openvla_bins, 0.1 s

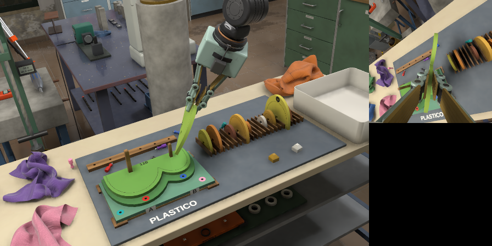R 29 -55 1115, -35 67 65, 92 36 13, 9. Camera 751, -9 -85 -52

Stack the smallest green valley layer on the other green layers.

120 131 121 134 133 141 0
